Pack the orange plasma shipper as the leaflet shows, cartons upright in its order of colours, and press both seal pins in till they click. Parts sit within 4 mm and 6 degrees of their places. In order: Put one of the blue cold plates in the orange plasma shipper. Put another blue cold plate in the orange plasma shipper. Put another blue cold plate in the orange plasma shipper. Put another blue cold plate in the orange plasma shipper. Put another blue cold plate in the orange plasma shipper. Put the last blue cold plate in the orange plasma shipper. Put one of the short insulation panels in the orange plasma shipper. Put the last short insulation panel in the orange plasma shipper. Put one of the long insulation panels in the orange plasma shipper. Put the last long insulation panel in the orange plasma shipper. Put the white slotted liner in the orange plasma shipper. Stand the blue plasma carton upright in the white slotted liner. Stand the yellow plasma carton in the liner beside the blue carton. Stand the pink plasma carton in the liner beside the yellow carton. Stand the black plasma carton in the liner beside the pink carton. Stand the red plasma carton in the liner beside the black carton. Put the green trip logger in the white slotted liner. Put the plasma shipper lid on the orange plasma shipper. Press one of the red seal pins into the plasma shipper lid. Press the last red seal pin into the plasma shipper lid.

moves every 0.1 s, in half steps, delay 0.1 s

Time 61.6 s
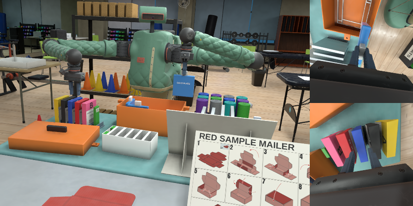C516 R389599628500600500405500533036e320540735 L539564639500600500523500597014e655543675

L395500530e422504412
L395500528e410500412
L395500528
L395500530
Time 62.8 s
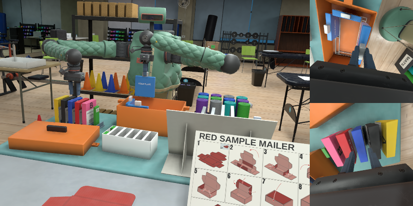C516 R388598628500600500405500533036e320540735 L488571652500600500523500597014e610544640

L502496502
hold
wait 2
L502496502
hold
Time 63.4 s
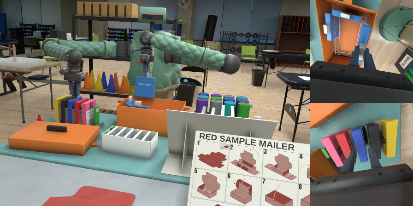C516 R388599628500600500406500533036e320540735 L488571652500600500523500597014e610544640

L502496502
hold
hold
hold
L500512502
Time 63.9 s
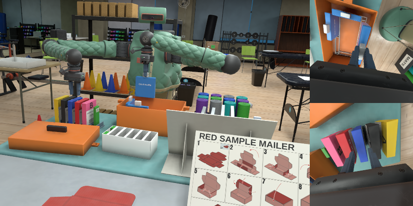C516 R388599628500600500405500533036e320540735 L489571652500600500523500597014e610544640

L500532502
L500554502
L500572502
L500580502
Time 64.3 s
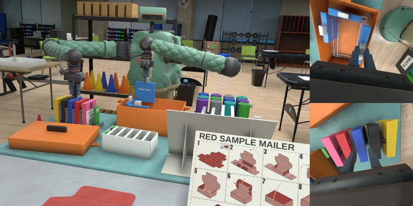C516 R388599628500600500405500533036e320540735 L489581652500600500523500597014e611549640

L500580504
L502568504e506534504
L502552502
L502536502
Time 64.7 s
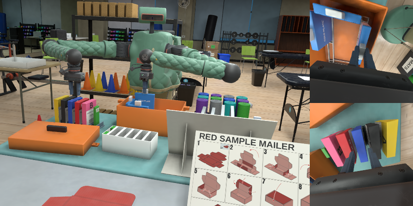C516 R388599628500600500405500533036e320540735 L489598652500600500523500597014e613557642

L500526502
L500520504
L500516502
L500506502
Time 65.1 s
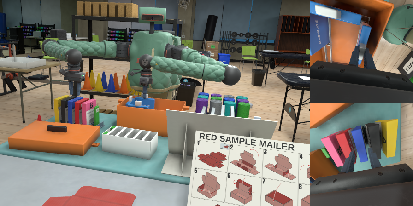C516 R388599628500600500405500533036e320541735 L489605652500600500523500597014e614561642

hold
hold
L500500502500500502510
hold
hold
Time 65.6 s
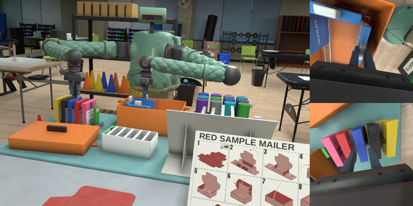C516 R388599628500600500405500533036e320541735 L489605652500600500523500597014e614561643

hold
L500488502
L500472504
L504446502
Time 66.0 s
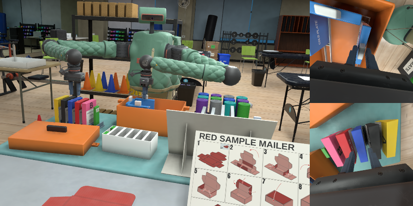C516 R388599628500600500405500533036e320541735 L489604652499600500523500597024e614561643

L510418498
L528408489500500500508e514458506
L550418477e540462521
L575438465e563472539
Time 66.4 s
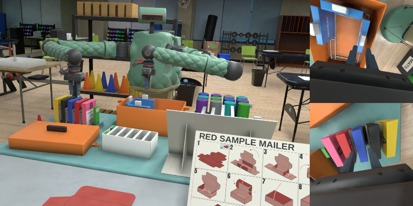C516 R388599628500600500405500533036e320541735 L493588650499600500523500597031e616554643

L591462458
L597484456
L599496454
L595496454
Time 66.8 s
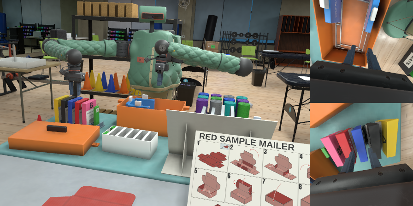C516 R389599629500600500406500533036e320540735 L513581640499600500523500597032e634550655

L599500454500498498500
L597502456
L593504456
L595508454
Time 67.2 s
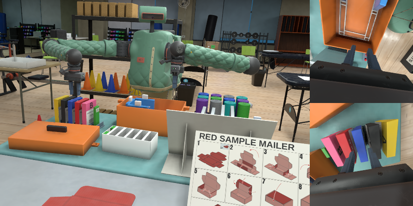C516 R389599628500600500406500533036e320540735 L534582630499600501522500598032e650549670

L595510456
L595510456
L595512456
L593512456498500498500
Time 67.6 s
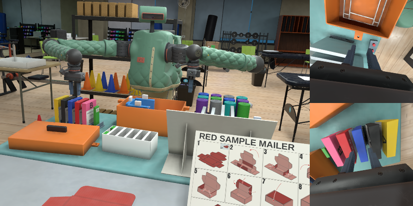C516 R389599628500600500406500533036e320540735 L556585619499600501522500598032e661548684

L593512456
L595514456
L597514456
L595512456
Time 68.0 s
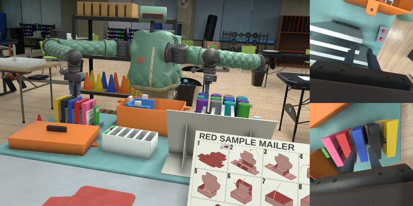C516 R389599628500600500406500533036e320540735 L577589609500600500522500598032e668547695

L595512454
L593512456
L597514456
L595512456
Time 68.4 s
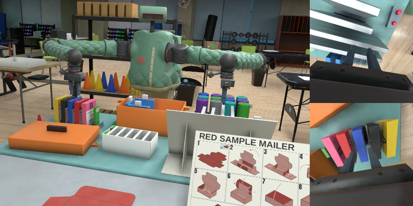C516 R389599628500600500406500533036e320540735 L601593597499600500522500597032e672545702

L595512456
L595512456
L593512456
L591512458
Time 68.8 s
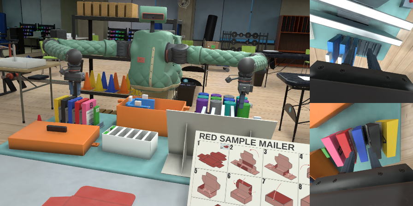C516 R389599628500600500405500533036e320540735 L622597587499600500522500598032e673545704

L581510464
L561506471
L536502483
L520498490
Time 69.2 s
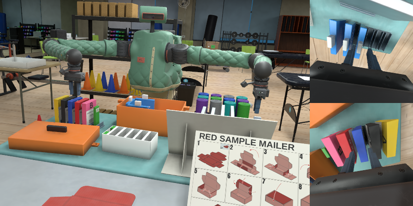C516 R389599628500600500405500533036e320540735 L636599580499600500522500598032e672546702

hold
hold
hold
hold
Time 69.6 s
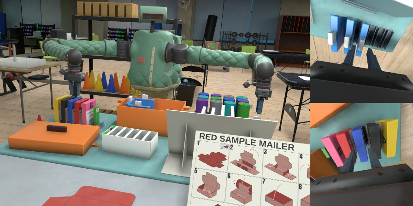C516 R389599628500600500405500533036e320540735 L637599580500600500522500598032e672546702

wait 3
L496494502
hold
hold
L500496504
L500498504
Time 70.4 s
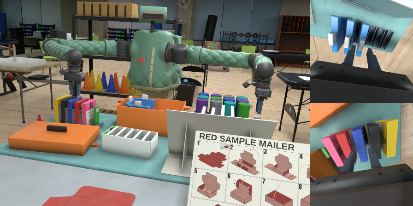C516 R389599628500600500405500533036e320540735 L637599579500600500522500598032e672546702

L500508504
L498520504
L498534502
L498540502
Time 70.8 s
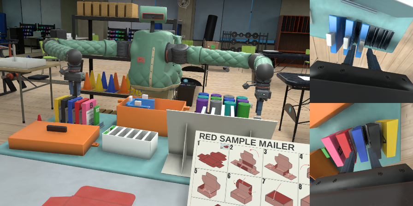C516 R389599628500600500405500533036e320540735 L637602580500600500522500598032e672546702

L500534502
L500520502
hold
L498498504
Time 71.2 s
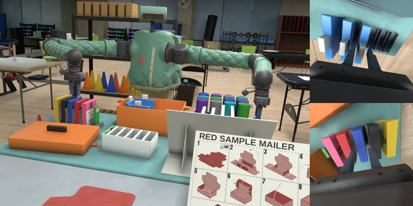C516 R389599628500600500405500533036e320540735 L637610580500600500522500598032e672547702

L498496504500500500468
L500496502
hold
hold
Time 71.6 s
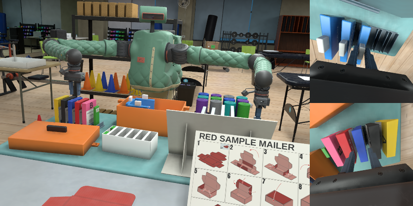C516 R389599628500600500406500533036e320540735 L637610580500600500522500598013e672547702

hold
hold
L498480502
L498460502
L500430504
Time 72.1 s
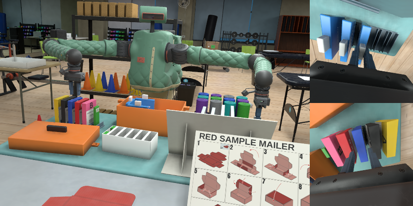C516 R389599628500600500405500533036e320540735 L637609580500600500522500598014e672547702

L500404504
L498390504
L496390502
L488394504
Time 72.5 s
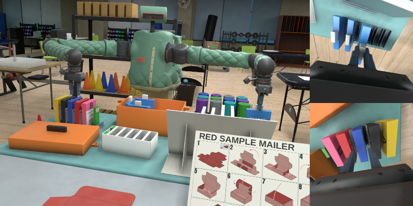C516 R389599628500600500406500533036e320540736 L637591580500600500522500598014e672546702

L474398505
L450412513
L428430519
L410454520
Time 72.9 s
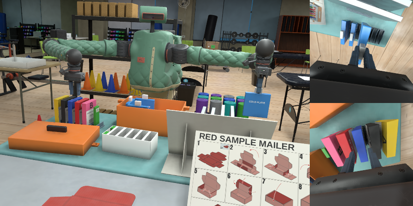C516 R389599628500600500406500533036e320540735 L631570581500600500522500598014e670545698

L402476522e483506464
L396490524e481506464
L398494524e477508462
L395498526
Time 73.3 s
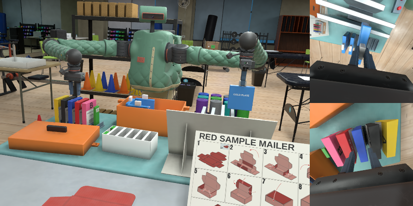C516 R389599628500600500405500533036e320540735 L611565585500600500522500598014e667545693

L395498526
L395498526
L396498524
L398498524
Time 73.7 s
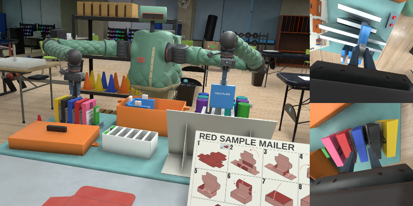C516 R389599628500600500405500533036e320540735 L588565590500600500522500598014e663547686

L396498524e457510443
L398500524e457508445
L395498526
L395498526
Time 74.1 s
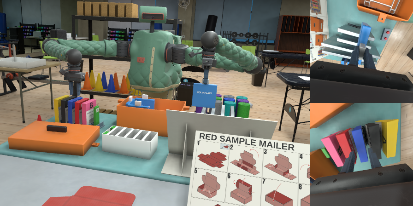C516 R389599628500600500405500533036e320540735 L565566595500600500522500598014e655549676

L398498524
L396500524
L398500524e437508441
L397500526e435488443
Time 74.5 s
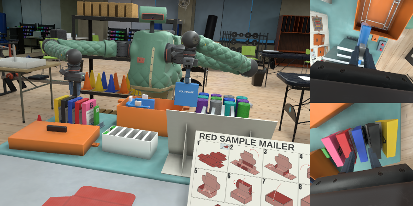C516 R389599628500600500405500533036e320540735 L542567600500600500522500598014e644552664

L397498526e435490445
L410498522e439494451
L426500519e449480461
L454506513e466484475
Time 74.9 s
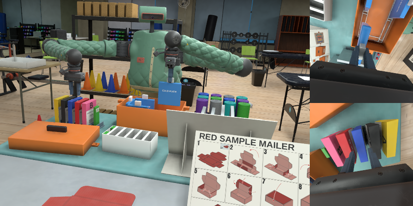C516 R388599628500600500405500533036e320540735 L521569604500600500522500598014e632549653

L480510508e484502488
L494508504e490512492
Le488504492
hold
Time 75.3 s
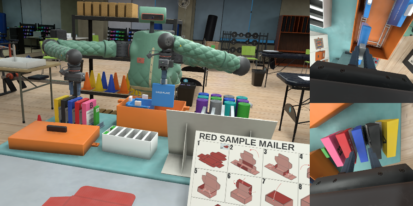C516 R389599628500600500405500533036e320540735 L514571606500600500522500598014e628548651

L500496504
hold
hold
L498510502
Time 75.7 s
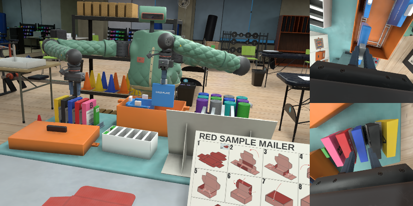C516 R389599628500600500406500533036e320539735 L514571606500600500522500598014e628547651

L498530504
L500554504
L500572502
L498582502500502500500
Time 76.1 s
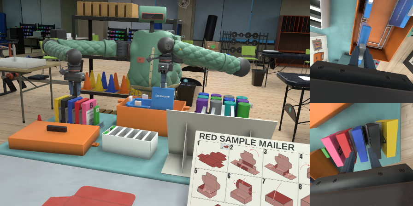C516 R389599628500600500405500533036e320539735 L514579606500600500522500598014e629550651

L500580504
L500566504e496526500
L500550504e494518498
L500534502e492514496
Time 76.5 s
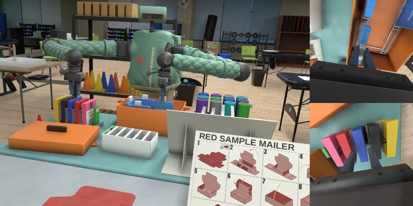C516 R389599628500600500405500533036e320539735 L514597606500600500523500597014e631557653

L500526504
L498518502
L498516502
hold
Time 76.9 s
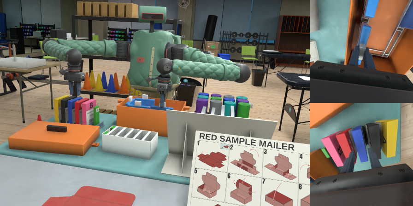C516 R389599628500600500405500533036e320539735 L514604606500600500523500597014e631559654

hold
L500496504
hold
L500498502500500500510
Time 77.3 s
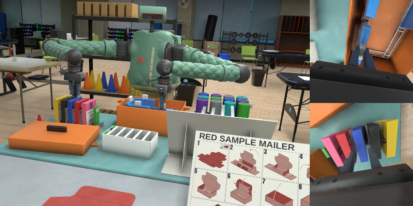C516 R389599628500600500405500533036e320539735 L514605606500600500523500597014e631559654

hold
hold
hold
hold
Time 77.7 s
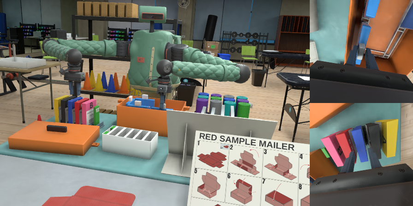C516 R389599628500600500405500533036e320539735 L514606606500600500523500597024e631560654

hold
L498488504
L498474504
L506450500
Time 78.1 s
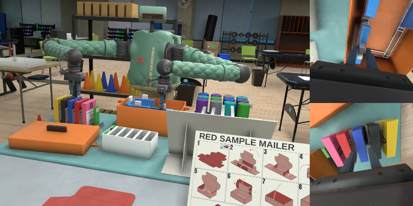C516 R389599628500600500405500533036e320539735 L514604606500600500523500597024e631559654

L518426496
L540422491500500500508
L564432481e526474519
L584446476e537474529
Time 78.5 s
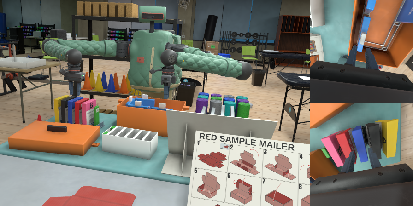C516 R389599628500600500405500533036e320539735 L521590604500600500523500597027e634555655

L591456474
L593466474
L595476472
L597494472500498498500
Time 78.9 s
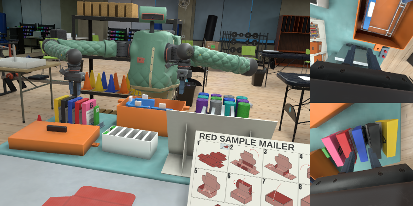C516 R389598628500600500406500533036e320540735 L541582598499600500523500597032e645550664

L599504470
L597512472e533496537
L597516472
L595516472
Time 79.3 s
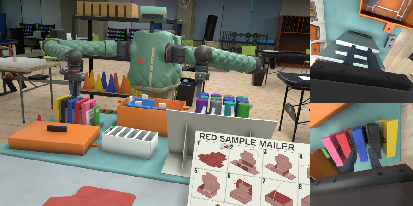C516 R389599628500600500406500533036e320540735 L563584591500600500522500597032e654549674

L597518472
L597518472
L595516474
L599516472
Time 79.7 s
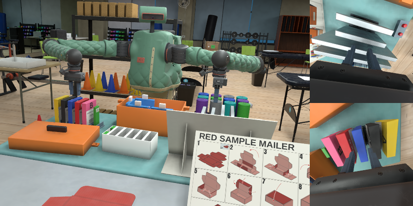C516 R389599628500600500406500533036e320540735 L584589584500600501522500597032e661549683

L599516472
L595516474
L595516472e504496504
L597516470
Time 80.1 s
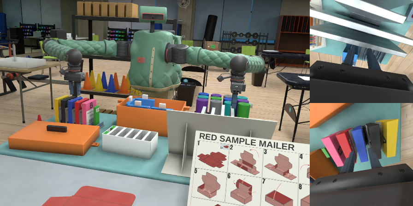C516 R389599628500600500405500533036e320540735 L606593577500600501522499597032e665549689

L595514472
L588516476
L578512478
L558508483
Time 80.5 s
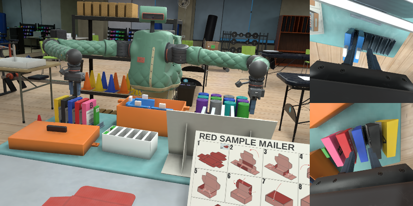C516 R389599628500600500406500533036e320540735 L627598571500600501522499597032e666548691

L538504491
L520500496
hold
hold
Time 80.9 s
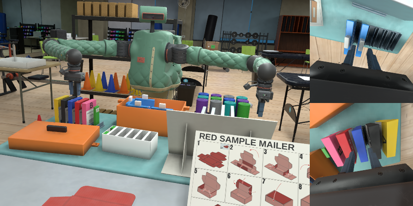C516 R389599628500600500406500533036e320540735 L634599568500600500522500598032e666548692

hold
hold
L500508502
L498520502498498498500
L498534502
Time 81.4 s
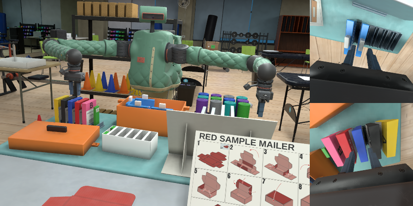C516 R389599628500600500405500533036e320540735 L634600568500600500522500598032e666548692

L498540502
L500534504
L500520502
L498506502
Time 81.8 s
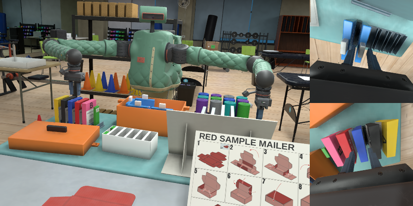C516 R389599628500600500405500533036e320540735 L634609568501600500521500598032e667550692

hold
hold
L500496504500500500468
hold
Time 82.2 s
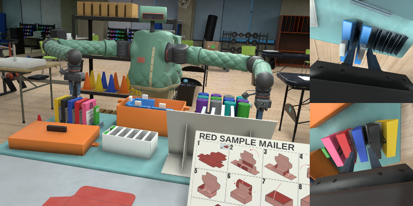C516 R389599628500600500405500533036e320540735 L634610568501600500521500598032e667550692

L500496502
hold
hold
hold
L498478502
